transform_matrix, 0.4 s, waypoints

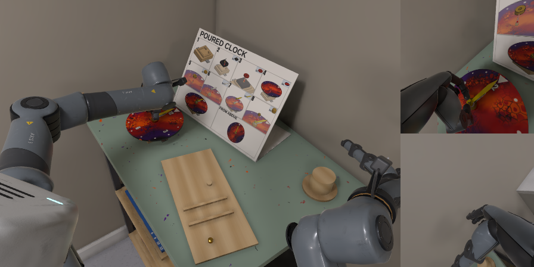R 635 -27 353, 67 73 -16, 70 -68 -21, 96, tips 17 -13 122, 29 106 123, 6 107 125, -18 107 121. L 541 635 64, -8 -11 -99, -9 -99 12, 1, tips 17 -32 107, 25 -55 109, 6 -44 65, -13 -42 58. Camera 129 -144 783, 46 57 -68, 77 -63 -1
right matrix: 0.262 0.699 0.666 0.635 -0.024 -0.685 0.728 -0.027 0.965 -0.207 -0.162 0.353; gripper: 0.096; thumb: 0.017 -0.013 0.122; index: 0.029 0.106 0.123; middle: 0.006 0.107 0.125; ring: -0.018 0.107 0.121
left matrix: 0.993 -0.090 -0.075 0.541 -0.098 -0.989 -0.110 0.635 -0.065 0.117 -0.991 0.064; gripper: 0.001; thumb: 0.017 -0.032 0.107; index: 0.025 -0.055 0.109; middle: 0.006 -0.044 0.065; ring: -0.013 -0.042 0.058

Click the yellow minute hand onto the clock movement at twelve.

right matrix: 0.262 0.699 0.666 0.636 -0.024 -0.685 0.728 -0.027 0.965 -0.207 -0.163 0.353
left matrix: 0.993 -0.091 -0.076 0.542 -0.099 -0.989 -0.110 0.634 -0.066 0.117 -0.991 0.068; gripper: 0.000; thumb: 0.018 -0.037 0.105; index: 0.025 -0.052 0.107; middle: 0.006 -0.044 0.066; ring: -0.013 -0.041 0.059
